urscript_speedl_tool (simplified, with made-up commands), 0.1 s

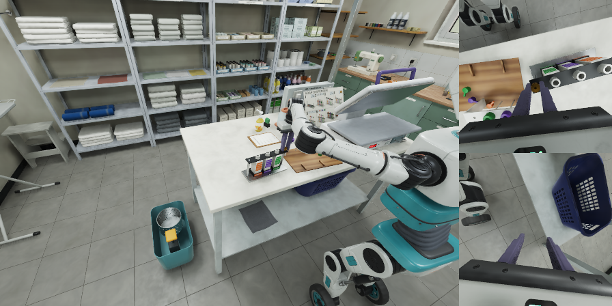R 1112 882 801, -16 93 33, 18 -30 94, 60. L 329 624 869, 0 100 0, -95 0 -31, 22. Base. Camera 1610, 2 61 79, 100 -3 0

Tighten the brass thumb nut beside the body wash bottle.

right: speedl(in_tool([0.000, 0.000, 0.000, 0.00, 0.00, 0.00]), a=5)
right: rq_move(136)
left: speedl(in_tool([0.000, 0.000, 0.000, 0.00, 0.00, 0.00]), a=5)
left: rq_move(187)
set_base([0.000, 0.000, 0.00])
